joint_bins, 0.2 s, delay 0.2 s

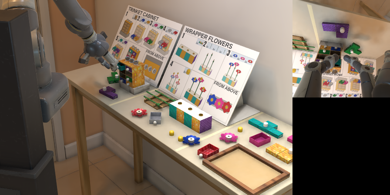R joints -28 38 -31 122 1 -3 -52, 633 -68 920, 46 -27 -85, 51 86 0, 13, tips 0 -20 176, 30 124 157, 0 17 178, -30 125 157. Torso joints 812. Base. Camera -1094 -684 1680, 86 23 -45, 25 -97 -2

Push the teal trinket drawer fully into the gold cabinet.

132 129 130 125 126 129 127 22 128 128 128 128 128 128 128 128 128 128 128 128 128 128 128 128
